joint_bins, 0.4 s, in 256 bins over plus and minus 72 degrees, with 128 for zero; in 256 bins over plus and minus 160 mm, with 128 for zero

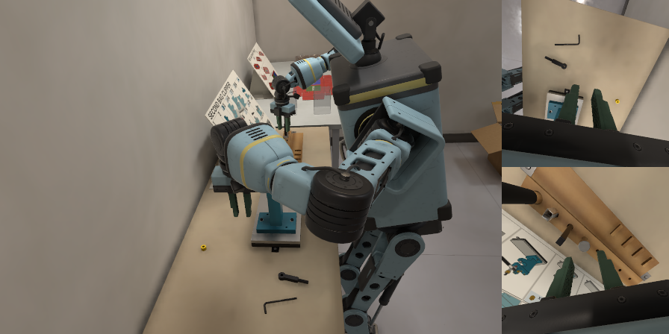R joints 105 90 -111 110 -96 73 -35, 332 -511 109, 0 0 -100, -83 56 0, 36. L joints 132 71 -109 122 -77 92 -39, 363 339 292, 0 0 -100, 100 1 0, 21. Torso joints 499. Base. Camera 173 1039 851, 18 -84 -52, -98 -15 -11

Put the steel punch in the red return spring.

124 127 126 124 127 121 121 84 128 128 128 128 128 128 128 48 128 128 128 128
